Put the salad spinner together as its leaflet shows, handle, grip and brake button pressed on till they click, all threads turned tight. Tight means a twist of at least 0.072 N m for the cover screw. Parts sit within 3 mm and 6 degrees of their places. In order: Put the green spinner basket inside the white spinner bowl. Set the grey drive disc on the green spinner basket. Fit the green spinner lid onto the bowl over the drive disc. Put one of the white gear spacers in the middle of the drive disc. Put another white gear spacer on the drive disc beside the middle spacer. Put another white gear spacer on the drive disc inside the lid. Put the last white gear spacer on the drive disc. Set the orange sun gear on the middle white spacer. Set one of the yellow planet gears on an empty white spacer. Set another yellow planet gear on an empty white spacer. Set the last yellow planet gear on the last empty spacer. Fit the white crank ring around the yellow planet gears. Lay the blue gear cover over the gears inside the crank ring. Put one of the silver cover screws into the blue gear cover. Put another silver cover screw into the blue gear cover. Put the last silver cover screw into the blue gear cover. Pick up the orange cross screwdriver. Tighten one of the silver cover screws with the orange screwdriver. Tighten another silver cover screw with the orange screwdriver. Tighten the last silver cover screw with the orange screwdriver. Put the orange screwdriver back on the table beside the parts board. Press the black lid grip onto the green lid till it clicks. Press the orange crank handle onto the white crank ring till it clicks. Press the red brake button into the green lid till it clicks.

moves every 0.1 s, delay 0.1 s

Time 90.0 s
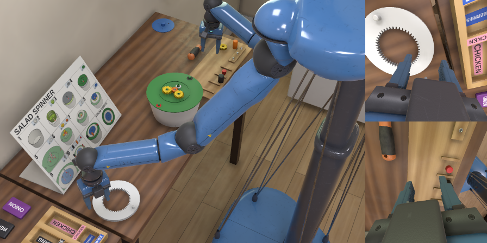C548 R528842661500600499596500474052e585794608 L426856473500600500414500448056e504783483

R526515555501520500500
R524516553501519500500
R520517543501516500500
R514517530501511500500
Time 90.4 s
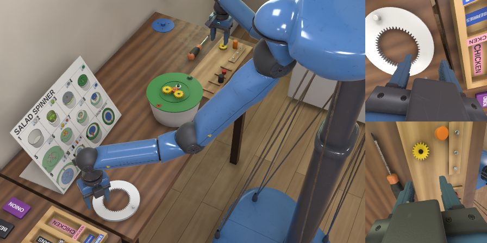C548 R538848681500600499586500449052e584790617 L426856473500600500414500448056e504783483

R508513518501506499500
R503506507
hold
hold
